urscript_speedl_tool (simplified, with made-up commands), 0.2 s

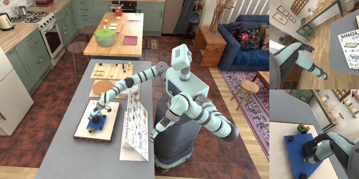R -280 1001 757, 0 100 1, -92 1 -40, 59, tips 13 4 105, 20 76 105, 6 76 106. L 126 699 438, 0 100 0, 78 0 62, 81, tips 13 10 103, 20 -89 104, 5 -89 105. Base. Camera 1089, 1 68 74, 100 -1 0

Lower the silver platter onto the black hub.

right: speedl(in_tool([0.004, 0.000, -0.067, 0.00, 0.00, 0.00]), a=5)
right: rq_move(59)
right: set_thumb([0.000, 0.000, 0.000])
right: set_index([0.000, 0.000, 0.000])
right: set_middle([0.000, 0.000, 0.000])
left: speedl(in_tool([0.000, 0.000, 0.000, 0.00, 0.00, 0.00]), a=5)
left: rq_move(0)
left: set_thumb([0.000, 0.000, 0.000])
left: set_index([0.000, 0.000, 0.000])
left: set_middle([0.000, 0.000, 0.000])
set_base([0.000, 0.000, 0.00])
